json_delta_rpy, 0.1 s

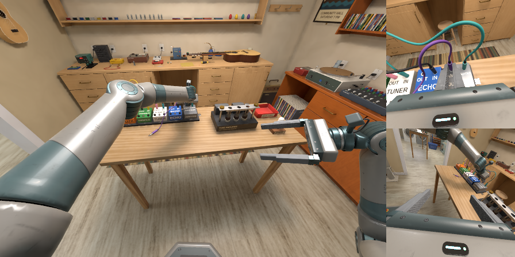R 460 -250 239, 35 84 -42, 94 -32 13, 128. L 955 67 96, 76 12 -64, 15 -99 0, 12. Camera 138 -1 578, 75 2 -67, 2 -100 0

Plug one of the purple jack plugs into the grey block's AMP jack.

{"right": {"position": {"x": -0.4, "y": 0.1, "z": 0.2}}, "left": {"position": {"x": -1.1, "y": 0.0, "z": -3.7}, "grip": 0.00}}
